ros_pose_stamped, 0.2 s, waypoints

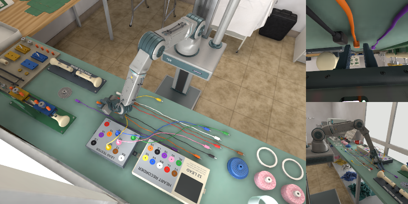R 617 -300 21, 0 -84 -55, 100 0 0, 25. Base. Camera 951 207 958, -46 -22 -86, -49 87 5
pose: {position: {x: 0.6169, y: -0.2996, z: 0.0214}, orientation: {x: 0.621, y: 0.623, z: -0.337, w: 0.337}}
gripper: {position: 0.0249}
base: {forward: 0.0000, left: 0.0000, turn_left: 0.000}

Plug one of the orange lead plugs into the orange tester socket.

pose: {position: {x: 0.6166, y: -0.3057, z: 0.0144}, orientation: {x: 0.621, y: 0.623, z: -0.336, w: 0.337}}
gripper: {position: 0.0256}
